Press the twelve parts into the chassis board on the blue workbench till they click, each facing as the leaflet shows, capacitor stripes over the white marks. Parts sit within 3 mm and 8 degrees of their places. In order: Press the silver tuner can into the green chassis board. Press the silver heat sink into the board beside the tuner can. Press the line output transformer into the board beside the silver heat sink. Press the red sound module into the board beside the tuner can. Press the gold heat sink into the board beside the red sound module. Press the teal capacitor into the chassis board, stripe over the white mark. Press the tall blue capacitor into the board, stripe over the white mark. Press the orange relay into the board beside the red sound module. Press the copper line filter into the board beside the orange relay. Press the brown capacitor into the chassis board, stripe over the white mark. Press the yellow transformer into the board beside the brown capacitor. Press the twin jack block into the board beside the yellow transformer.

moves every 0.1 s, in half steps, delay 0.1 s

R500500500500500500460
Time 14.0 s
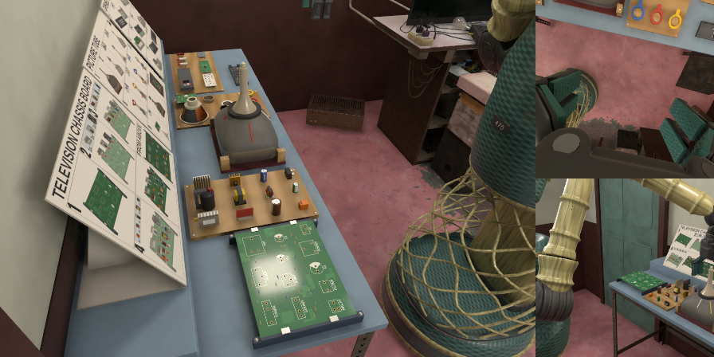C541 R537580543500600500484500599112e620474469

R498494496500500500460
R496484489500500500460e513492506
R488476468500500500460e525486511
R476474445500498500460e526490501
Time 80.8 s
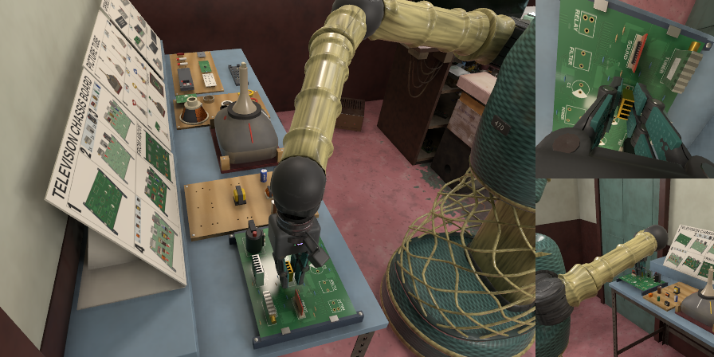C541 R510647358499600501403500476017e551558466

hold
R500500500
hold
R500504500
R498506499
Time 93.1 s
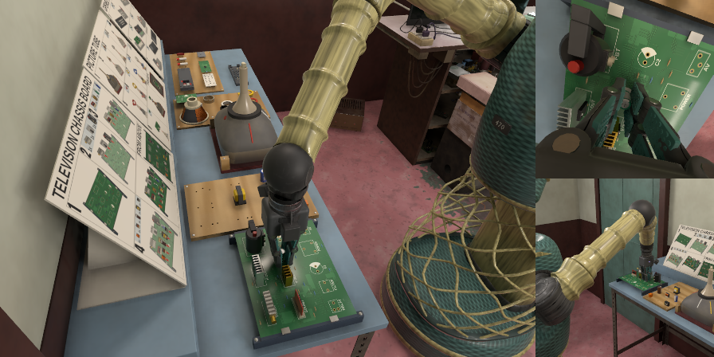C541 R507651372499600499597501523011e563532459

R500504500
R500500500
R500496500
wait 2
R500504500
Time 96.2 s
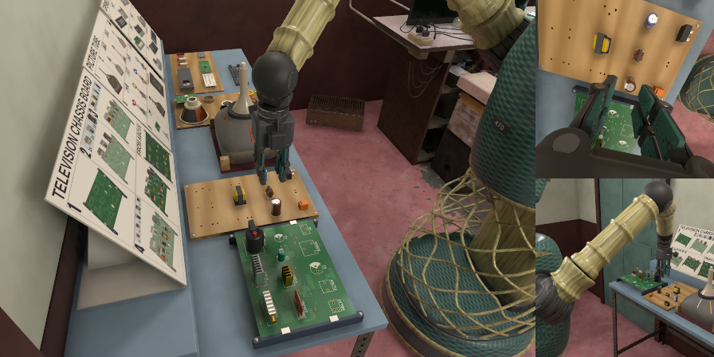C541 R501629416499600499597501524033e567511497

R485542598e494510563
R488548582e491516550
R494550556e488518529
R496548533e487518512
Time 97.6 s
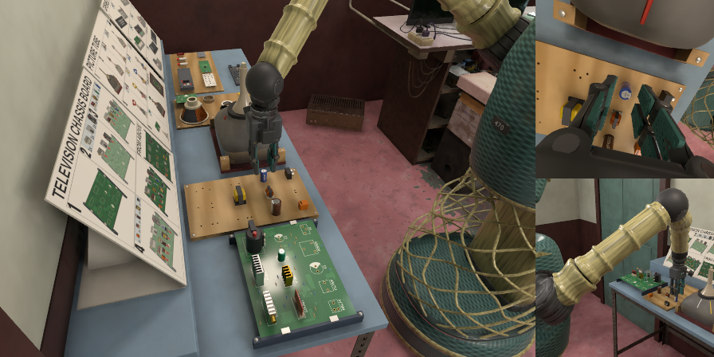C541 R498646442499600499597501524033e563516513

hold
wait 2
R501506498502496501500
R503514497502494501500
R503528497
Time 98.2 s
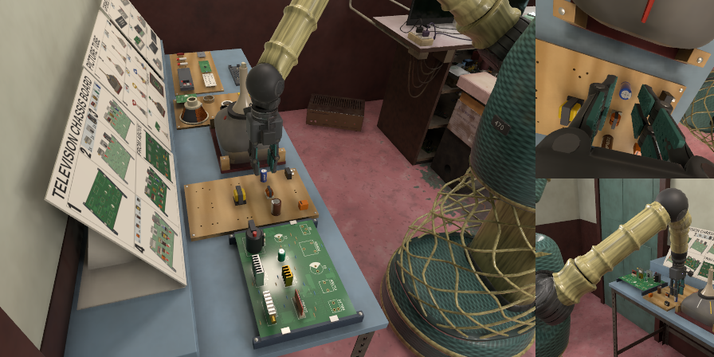C541 R498647442499600500596501526033e563516512

R500536500
R500532500e488518498
R500520500
R500510500
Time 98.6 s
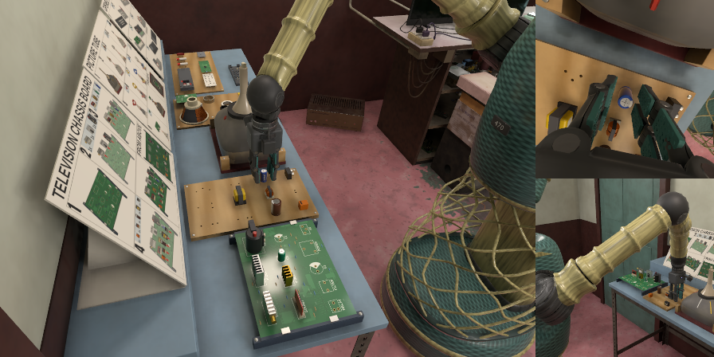C541 R498654442499600500596501527033e561520511

R501504498500500500467
hold
R500500500
hold
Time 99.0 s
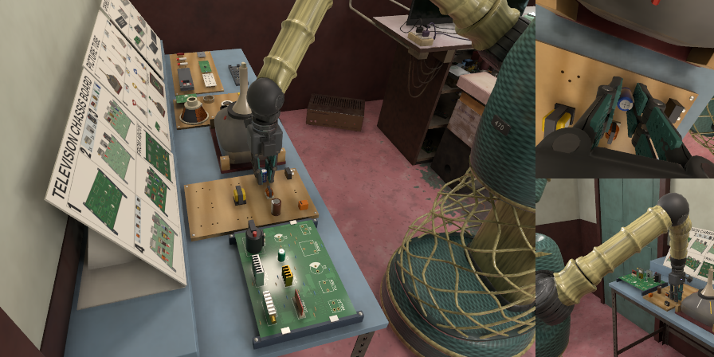C541 R498655442499600500596501527015e560521511

R500498500
R500488500
R501474498500498500500
R502456488500490500500
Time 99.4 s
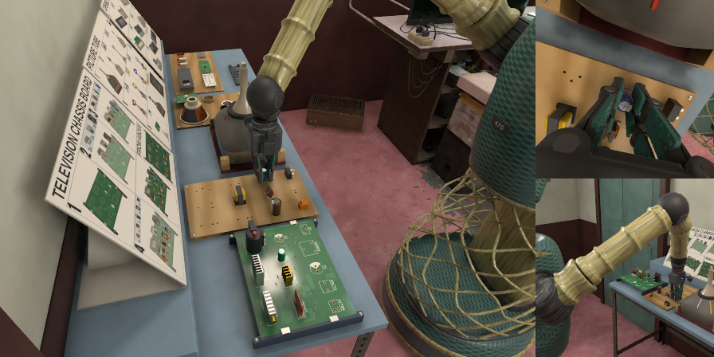C541 R498653442499600500596501527015e561520511

R505446473500480500500e510484506
R510448448500460500500e504494498
R513454427501442498500e495506485
R513466414501432498500e488518474
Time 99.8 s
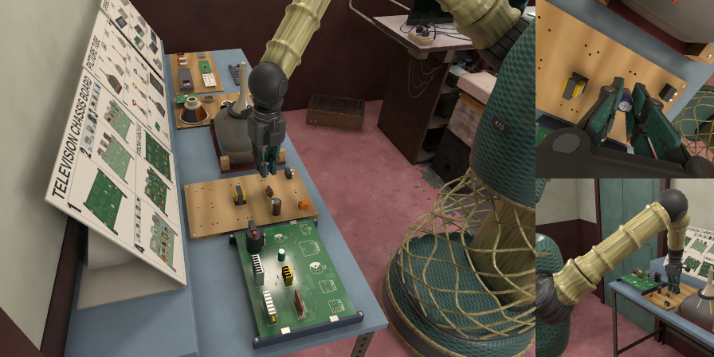C541 R499642434499600500588501548015e563517511

R514478410500428500500e483524467
R517488409500426500500e480532465
R515492408500426500500e480534459
R515502408498426499500e479540453
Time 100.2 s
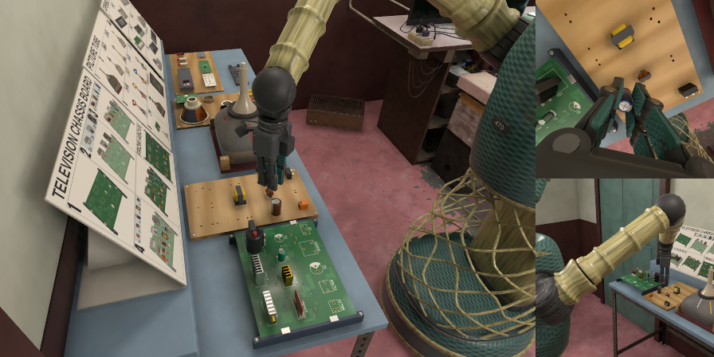C541 R502637414499600500550500587015e559522504

R515508408498428499500e479542451
R515516415500432500500e481546452
R514524425499438502500
R512532439497450500500
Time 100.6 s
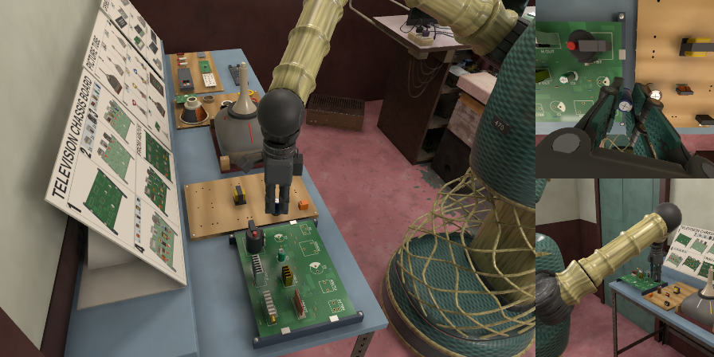C541 R505640395500600501499499600015e555531493

R509534455497464500500
R505530475500480500500
R502522491
R501512498
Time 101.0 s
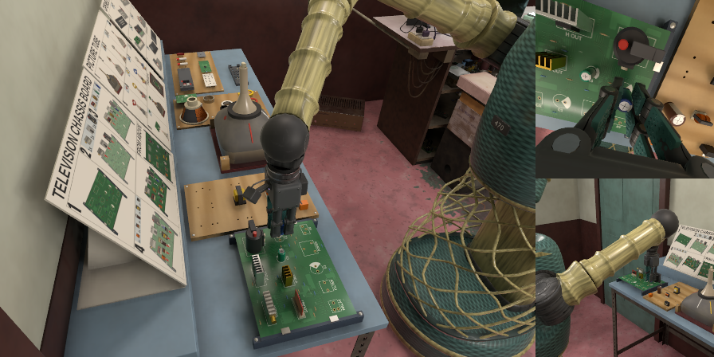C541 R507647387500600500476500597015e552539486

R500504500499500502500
hold
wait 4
R499498502
hold
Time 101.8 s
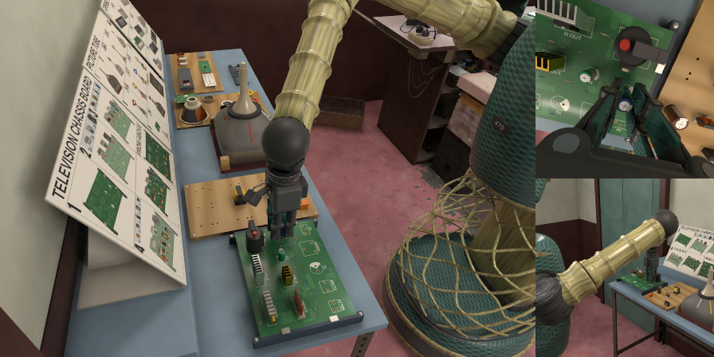C541 R507648387500600500476500597015e552539485

hold
hold
R501502498503482497500e492518503
R501502498505468494500
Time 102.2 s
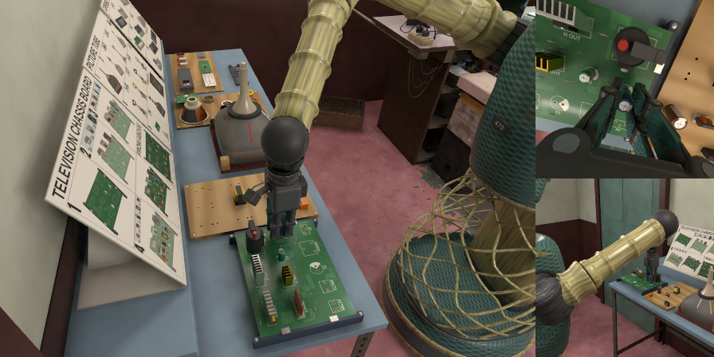C541 R507647387500600500476500597015e552539486

R500504500504478495500
R501504498501492498500
R501504498
R500508500
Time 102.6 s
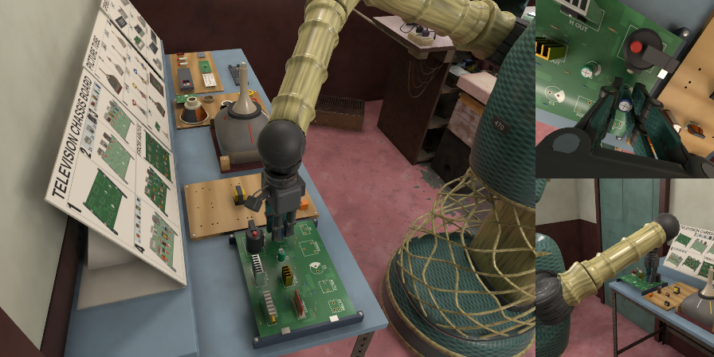C541 R507648387502600503461499592015e551543485

R500512500
R502516501
R500520500
R500524500
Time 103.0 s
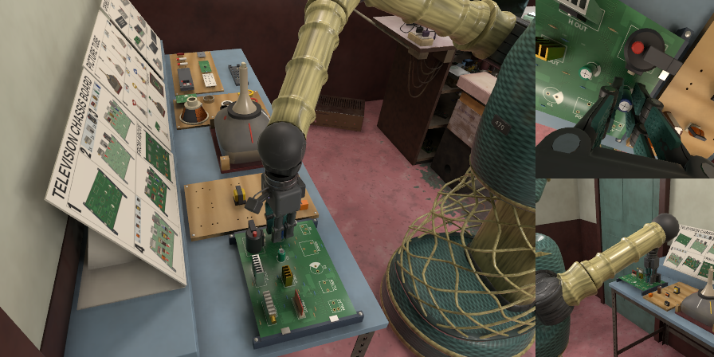C541 R507649387502600502461499592015e551543485

R500526500
R502524501
R502520501
R502518501
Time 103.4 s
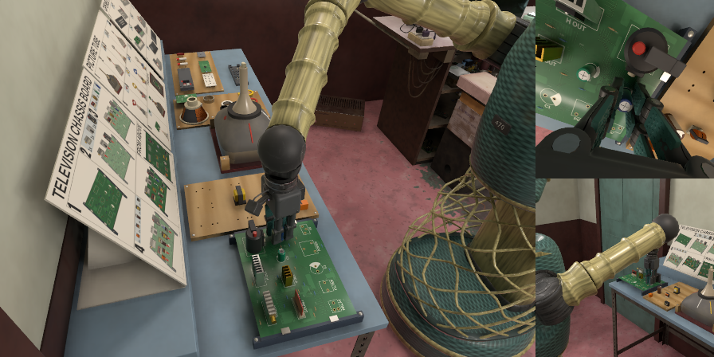C541 R507651387502600502461499592015e551544485

R502512501
R502504501
R502500501
R502498501
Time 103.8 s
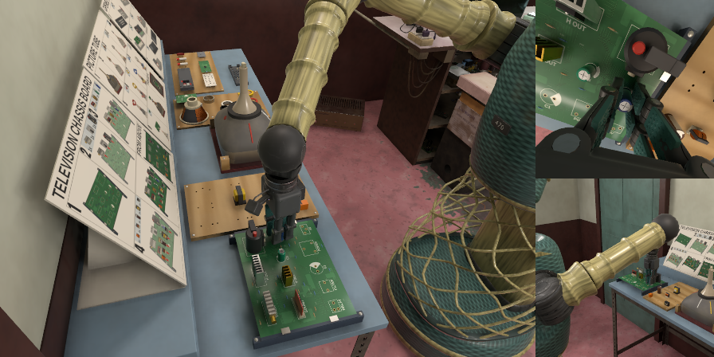C541 R507651387502600502461499592015e551543485

R502496501
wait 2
R502500501e496508505
R502504501500502500512e495512503
Re497506500
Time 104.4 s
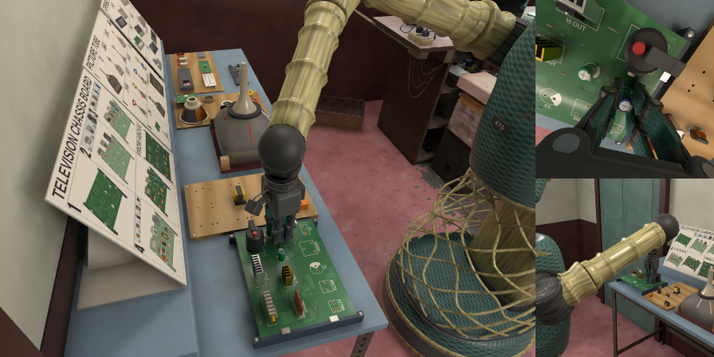C541 R507651387502600502460499592015e550544485

hold
R501502498
R501498498
R500488500
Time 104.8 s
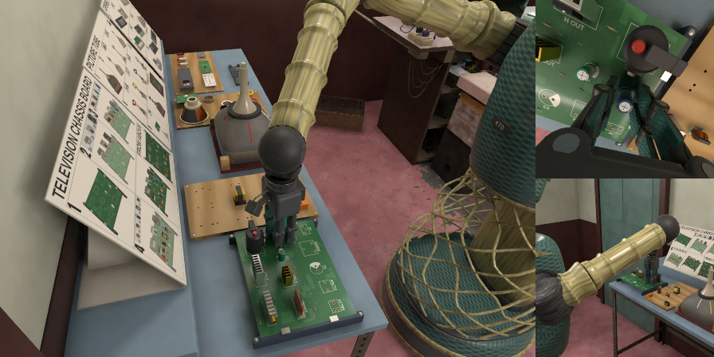C541 R507651387502600502461499592027e550544485

R500472500
R502450501
R505434507500500500505
R515436526500504500500e513458537
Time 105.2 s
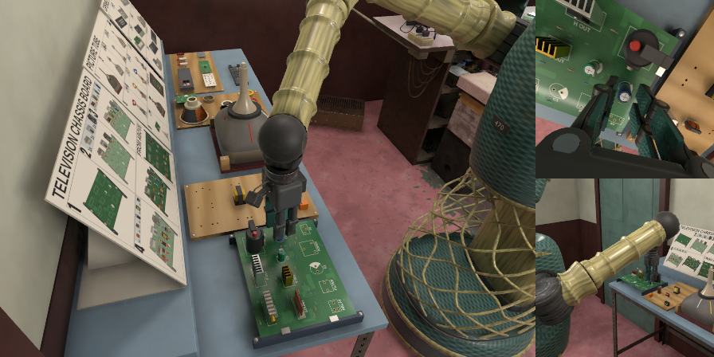C541 R507643387502600502461499592027e551541486

R528448550500508500500e513454561
R543472579499512502500e516450582
R553494595499514502500e520452593
R553524592499514502500e515470584
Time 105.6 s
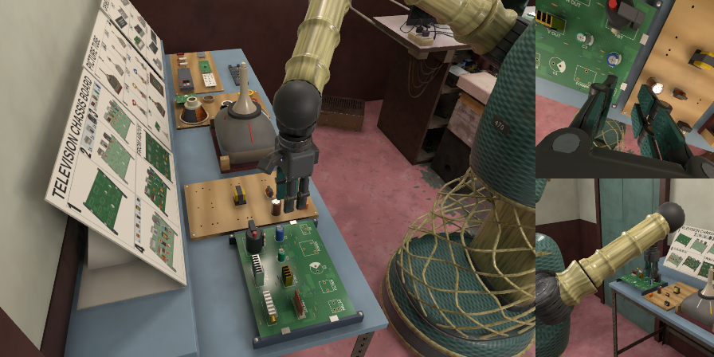C541 R514635400501600501468499595032e555530498

R543546579497512500500
R530560554498508499500
R517556530501506498500
R508540509
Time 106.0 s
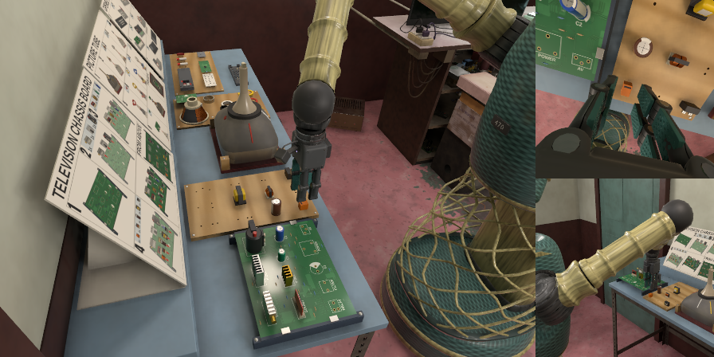C541 R523645415500600499475501597032e557526512

R503526503e493514499
R502512501
R500506500
hold
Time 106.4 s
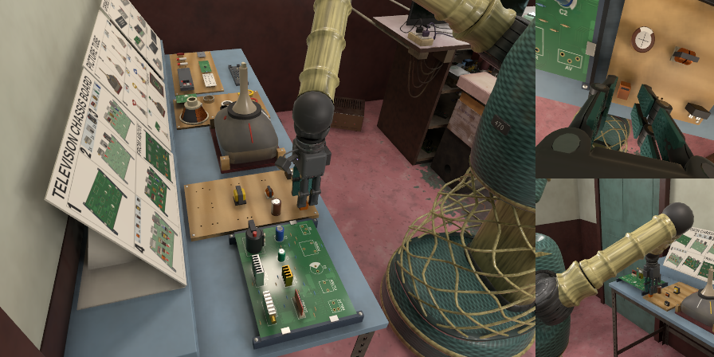C541 R523650416500600500476500597032e556529512

hold
hold
hold
R500506500
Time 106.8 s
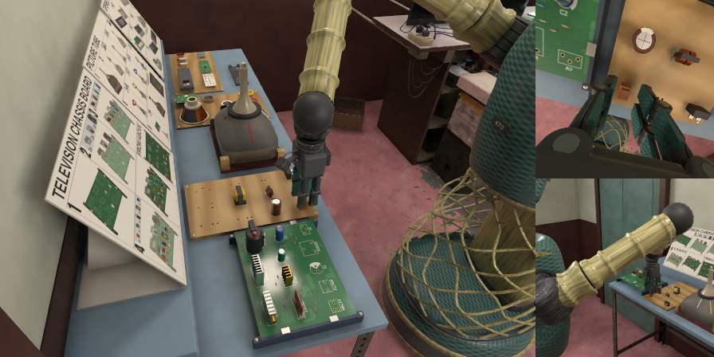C541 R523650415500600500476500597032e556529512

R500512500499500502500
R500520500
R500522500
R501520498
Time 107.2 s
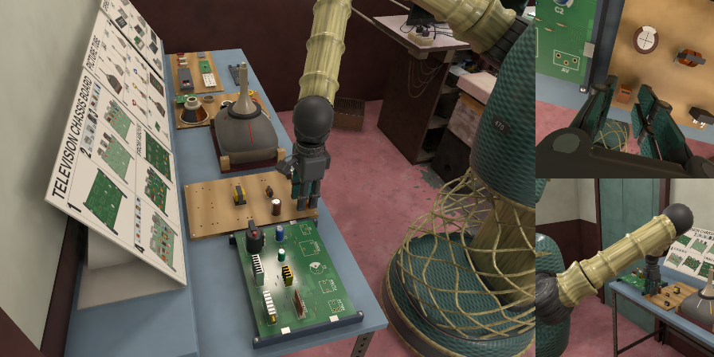C541 R523653415500600499476500597032e555530511

R500514500
R500508500
R500502500500500500468
hold
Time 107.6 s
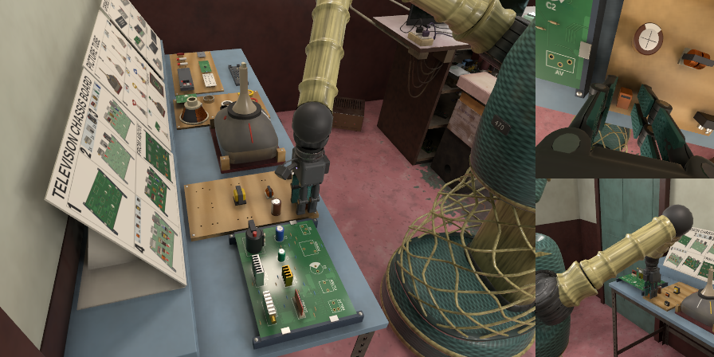C541 R523656415500600499476500597032e554531510

hold
hold
R500498500
R500486500e501500508
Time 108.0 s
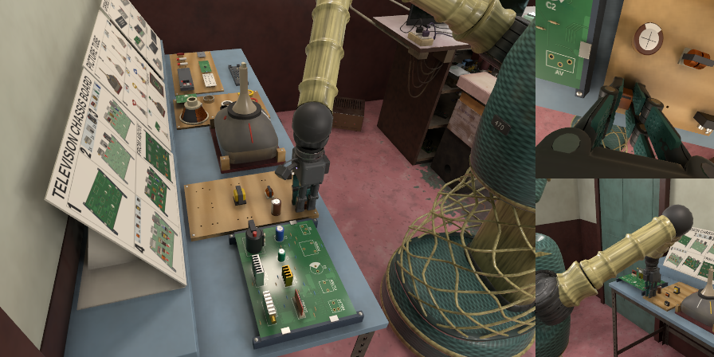C541 R523656415500600500476500597015e554531510

R501474498
R502462494500504500500
R503456481500512500500
R506458450500530500500e511476459
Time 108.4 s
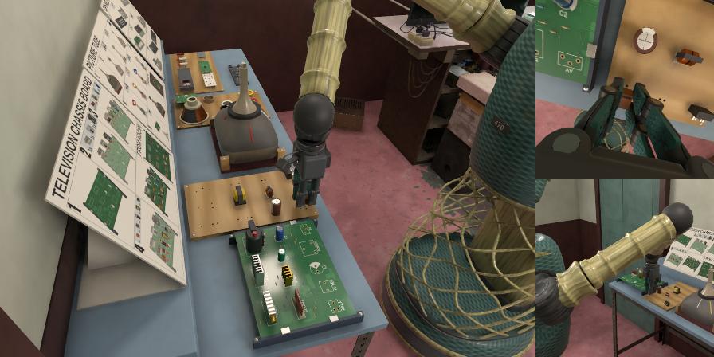C541 R523649415500600499478501598015e556529511

R511466420501550498500e512476424
R513476395500564500500e516476395
R516482382502572501500e522480382
R519490379500576500500e526486375
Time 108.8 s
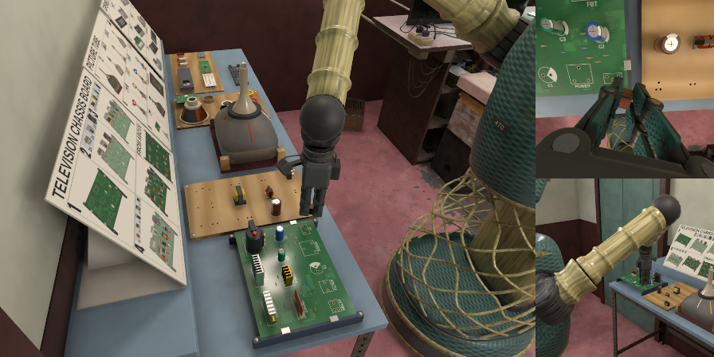C541 R525643396500600500518500598015e559524496

R516496380499578502500e531492374
R515500378499578502500e536498375
R517502378499578502500e537508376
R515508384499574502500e539514383
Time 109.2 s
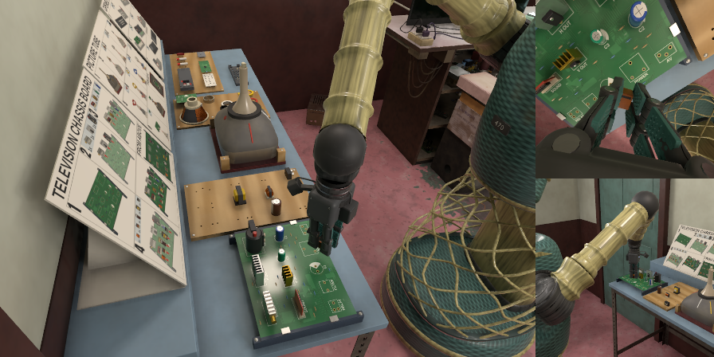C541 R529642369500600500569500572015e565522468

R514514394499568502500e540522392
R512518413497556503500e531526411
R509522434497542503500
R504522461499526502500
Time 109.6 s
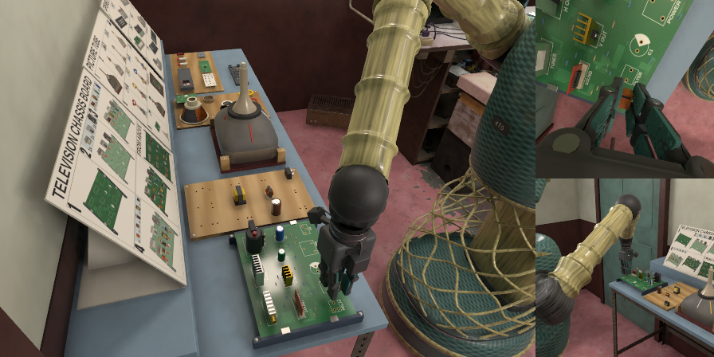C541 R532645348499600500595501533015e573527445

R500520484
R500512497
hold
R500500500500502500500
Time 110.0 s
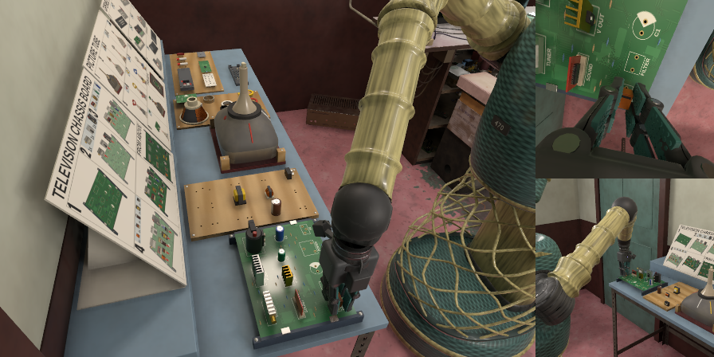C541 R532648344499600500597501525015e575530439

hold
R500500500500500500500
hold
hold
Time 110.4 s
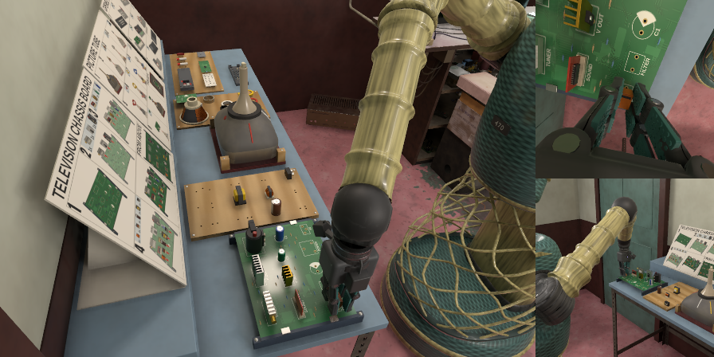C541 R532648344499600500597501525015e575530439

R500500500
R500504500497500500500
R502506501
R502508501
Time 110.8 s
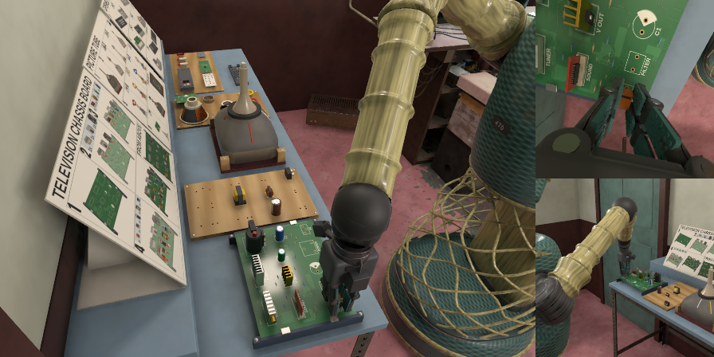C541 R532649344499600499597501525015e575530439

R500510500
R500514500
R500518500
R500522500
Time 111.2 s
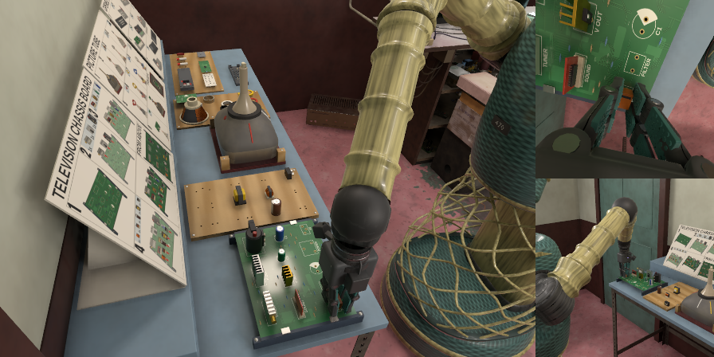C541 R532650344499600499597502524015e574531439

R500522500
R500520500
R500518500
hold
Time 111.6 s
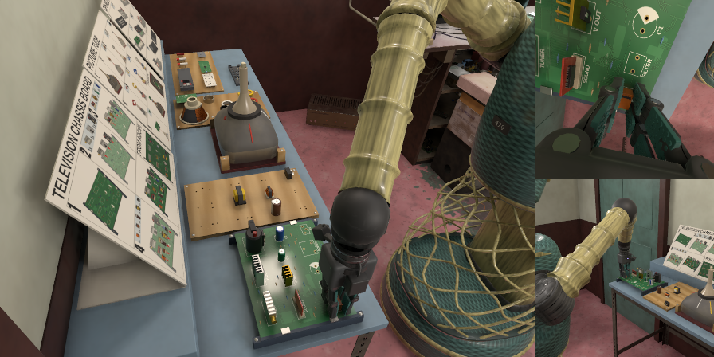C541 R532651344499600499597502524015e574532438

R500510500
R500504500e495504503
R500500500
R500496500
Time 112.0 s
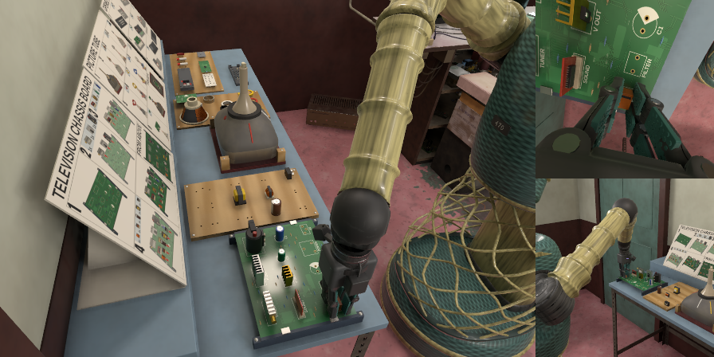C541 R532651344499600499597501524015e574532439

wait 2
R500504500
R500510500
hold
R500508500500500500511
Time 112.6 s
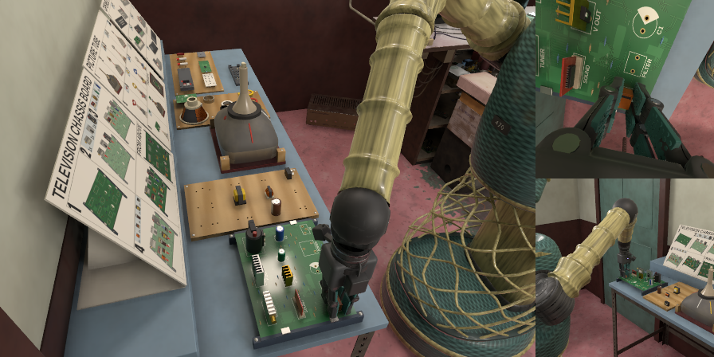C541 R532651344499600499597502524015e574532439

R500506500
hold
hold
R500500500
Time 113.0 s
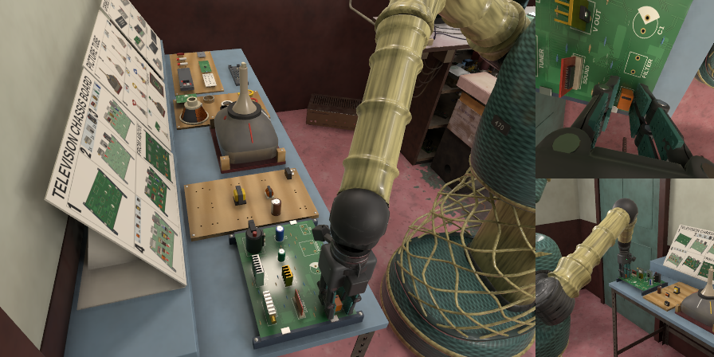C541 R532652344499600499597502524026e574532439

R500490500
R500478500
R502460501
R498450506500500500509e504476517
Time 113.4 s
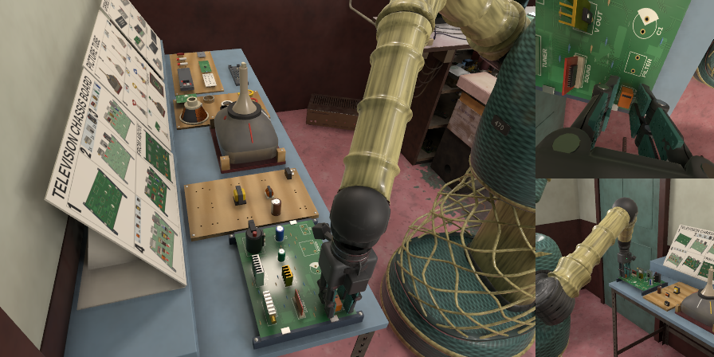C541 R532650344499600499597502525026e574530439

R491456526e495474530
R481468550e491470545
R470476575e486466559
R465482596e480468572
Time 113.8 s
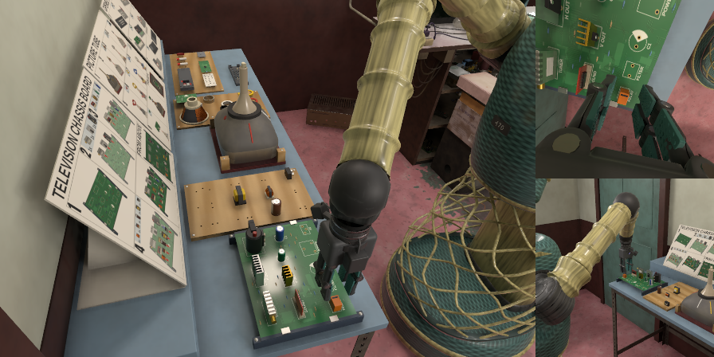C541 R530641350499600499597502525035e574524446

R460488608e480470582
R458492611e481474584
R458496611e481480581
R458498611503500500500e484482581
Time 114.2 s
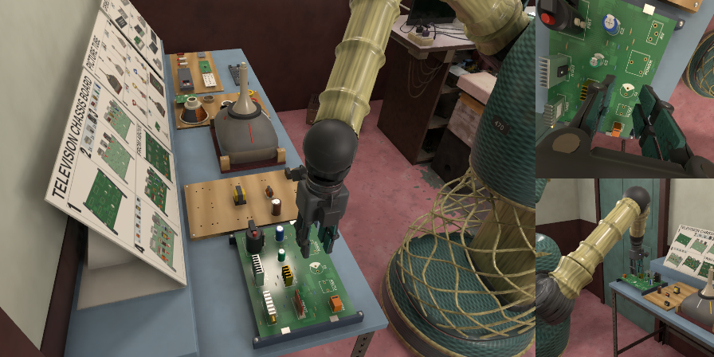C541 R522638372499600498597502525035e570517463

R459502610e485488579
R459506612e485492579
R459508612e485494579
R459512610e488498576
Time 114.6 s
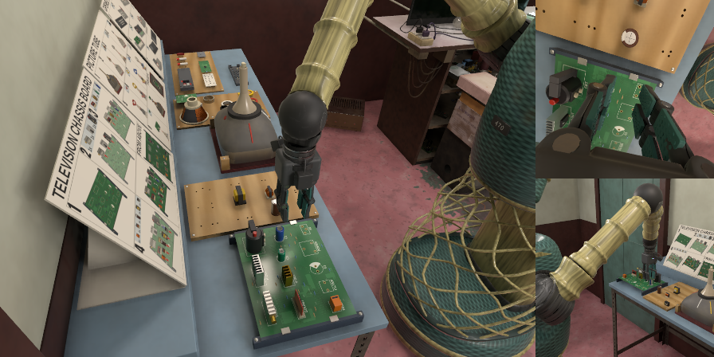C541 R513639397499600499597502525035e567514481

R462518599e488506569
R466522589e489510559
R474524570e489510543
R481526553e489512528
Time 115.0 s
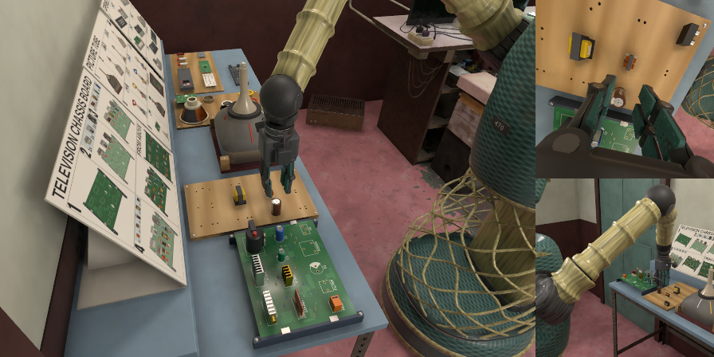C541 R505642419499600499597501525035e564515497

R489524528e491512511
R495518512
R499510502
hold
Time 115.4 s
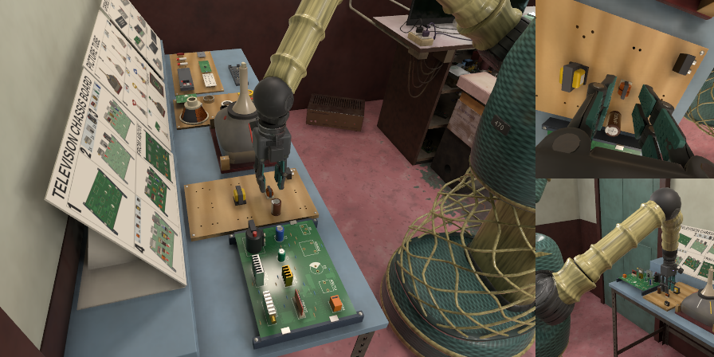C541 R502647426499600499597501525035e562517501

hold
hold
R501506498
R501514498
R498524499
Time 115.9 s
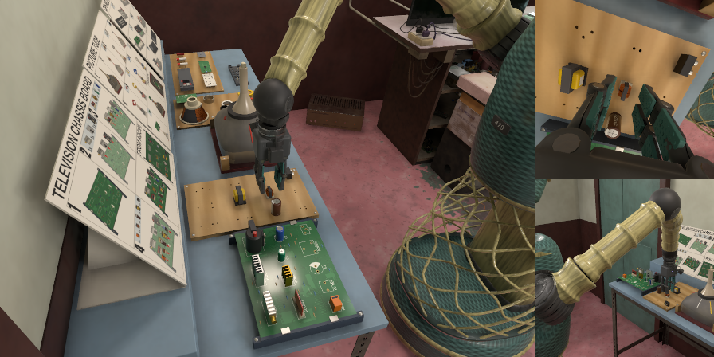C541 R502648426499600499597501525035e562517500

R500530500
R501526498
R501516498500502500500
R500508500
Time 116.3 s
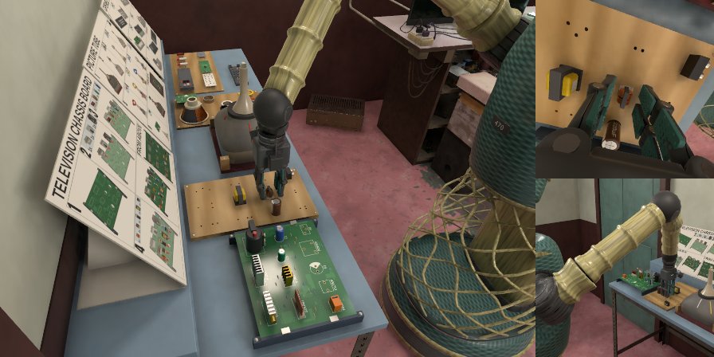C541 R502654426499600500597501525035e561520499

R500504500500500500465
R500502500
Re496506507
hold
